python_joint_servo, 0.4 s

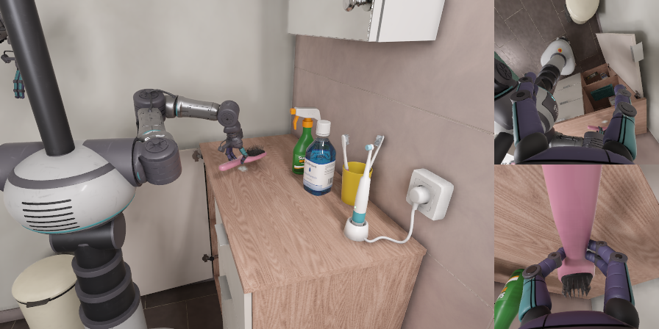R joints 107 -20 -84 119 -92 75 28, 272 -375 879, 19 -15 -97, 62 78 0, 17, tips 0 -15 95, 8 14 97, -8 13 96. L joints 161 33 56 84 144 109 22, 262 170 1123, 0 0 -100, 94 -34 0, 83, tips 0 50 96, 8 -49 97, -8 -49 97. Torso joints 223. Camera -618 -322 1290, 90 -8 -43, -10 -100 -1
right.servo_j([1.872, -0.341, -1.460, 2.082, -1.603, 1.309, 0.489])
right.gripper.move(0.017)
right.move_thumb(0.000, -0.015, 0.095)
right.move_index(0.008, 0.014, 0.097)
right.move_middle(-0.008, 0.013, 0.096)
left.servo_j([2.817, 0.568, 0.978, 1.460, 2.520, 1.906, 0.386])
left.gripper.move(0.083)
left.move_thumb(0.000, 0.050, 0.096)
left.move_index(0.008, -0.049, 0.097)
left.move_middle(-0.008, -0.049, 0.097)
torso.move(0.223)

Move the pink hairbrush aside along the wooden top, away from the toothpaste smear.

right.servo_j([1.825, -0.372, -1.454, 1.665, -1.683, 1.317, 1.038])
right.gripper.move(0.002)
right.move_thumb(0.000, 0.016, 0.073)
right.move_index(0.008, -0.015, 0.080)
right.move_middle(-0.008, -0.014, 0.081)
